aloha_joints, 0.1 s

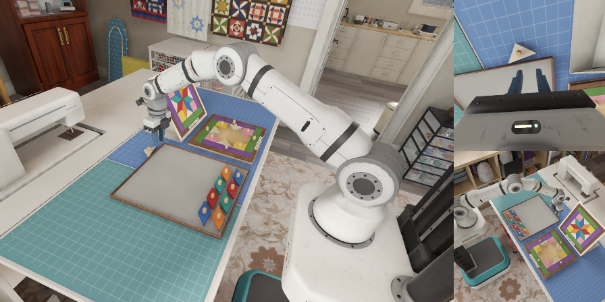R joints 20 67 59 0 55 -12, 725 -237 65, 0 0 -100, -12 -99 0, 28. Torso joints 530. Base. Camera 270 488 662, 18 -78 -59, -94 -31 12
[0.341, 1.161, 1.025, -0.002, 0.956, -0.217, 0.25, 0.530, 0.000, 0.000, 0.000]

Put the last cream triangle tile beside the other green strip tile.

[0.309, 1.248, 0.858, -0.005, 1.028, -0.114, 0.25, 0.530, 0.000, 0.000, 0.000]
